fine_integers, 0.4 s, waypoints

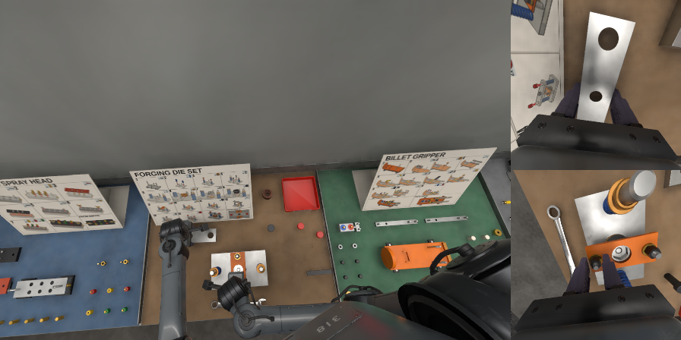R 158 70 92, 0 0 -100, 89 -45 0, 26. L 414 172 14, 0 0 -100, -90 45 0, 54. Base. Head -29 69. Camera 209 -27 995, 32 -17 -93, -48 -88 0
15825,7048,9240,-26720,-16496,4,2620,41381,17242,1447,16538,-26709,-42,5392,0,0,0,-5002,11980

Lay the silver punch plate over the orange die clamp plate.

20623,3529,12155,-25871,-17853,34,4420,41384,17222,1446,16525,-26712,-49,3968,4,2,-2,-5009,11979
